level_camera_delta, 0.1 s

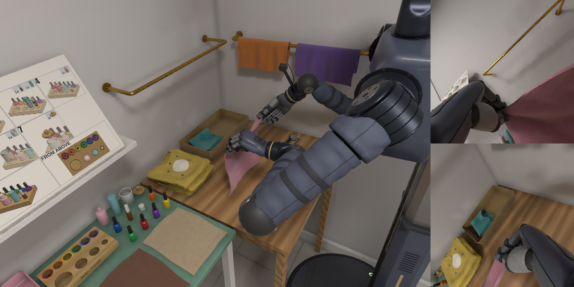R 129 608 1026, -81 53 -25, 7 52 85, 0, tips 12 47 123, 21 44 124, 4 54 128, -12 47 122, -28 49 109. L 10 618 847, -73 59 34, 52 80 -30, 0, tips 14 -40 124, 21 -50 126, 3 -49 126, -13 -47 122, -27 -49 110. Base. Camera 858, -5 58 82, 100 8 0

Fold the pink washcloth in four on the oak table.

R506476496502499505500t509536476i497481489m502481490r500501500 L505476496501500503500t507458475i497526486m503513492r500499500l500500500 B500500500
